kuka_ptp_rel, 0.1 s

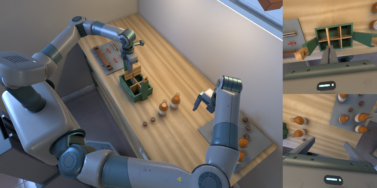R joints 112 53 -101 89 -77 97 -145, 630 -401 268, 0 0 -100, 0 -100 0, 128. L joints 89 35 -81 108 -88 98 -114, 574 144 172, 0 -1 -100, -12 -99 1, 5. Torso joints 726. Base. Camera 150 -495 1034, 35 43 -83, 78 -63 0

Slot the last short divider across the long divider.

L: PTP_REL {A1 -0.48, A2 0.22, A3 -0.23, A4 0.08, A5 -0.41, A6 -0.63, A7 -0.20}
L: GRIP(0.0)
